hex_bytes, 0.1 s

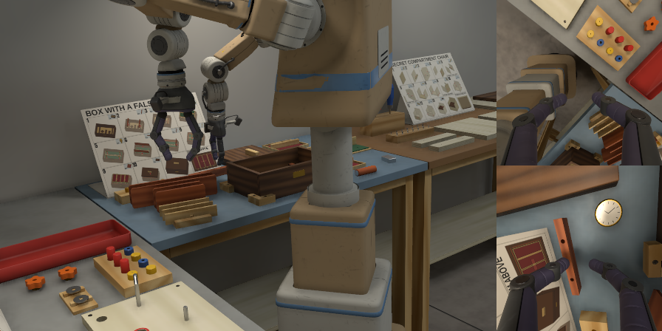R -136 492 1859, -7 98 20, 33 21 -92, 26, tips 0 -22 146, 0 21 146. L -172 307 1220, 0 100 0, -95 0 30, 34, tips 0 26 146, 0 -25 147. Base. Camera 1381, -2 27 96, 100 7 0

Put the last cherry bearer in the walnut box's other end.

7D77A78278177D8762CB9800800800800800800800806801800800800BAE800800800800800800800800800
